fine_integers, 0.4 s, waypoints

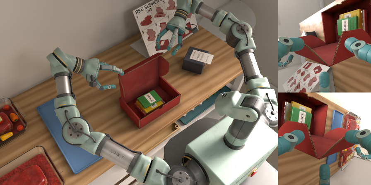R 529 -139 256, -37 74 -56, 35 67 66, 67, tips 0 -42 147, 36 21 147, -36 21 147. L 526 142 256, -35 -75 -56, -37 66 -66, 68, tips 0 42 147, 36 -21 146, -36 -21 146. Base. Camera -129 481 1058, 51 -36 -78, -58 -81 -1
52912,-13919,25639,-2312,-23987,-10842,6728,0,-4162,14677,3577,2090,14650,-3625,2095,14663,52561,14178,25557,2671,-23978,10944,6755,0,4150,14692,3599,-2104,14643,-3637,-2128,14647,0,0,0

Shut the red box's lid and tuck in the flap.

54393,-11991,24950,-3164,-24714,-8785,6765,0,-4236,14677,3611,2062,14629,-3665,2128,14672,54050,12272,24910,3535,-24664,8918,6750,0,4168,14694,3608,-2121,14701,-3603,-2117,14642,9,2,1
